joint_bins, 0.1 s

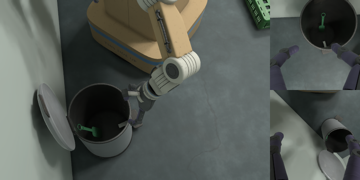R joints 163 -11 -104 73 -84 54 81, 409 -16 688, 0 0 -100, 0 100 0, 126, tips 0 -74 146, 0 74 147. L joints 133 -8 124 82 75 -2 -116, 594 312 488, 34 -33 -88, -70 -71 0, 66, tips 0 42 142, 0 -41 143. Torso joints 40. Camera 834 512 1418, -31 -22 -92, -58 82 0

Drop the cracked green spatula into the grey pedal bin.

128 128 128 128 128 128 128 255 128 128 128 128 128 128 131 130 130 130 127 131 124 133 128 128 128 128 128 128 128
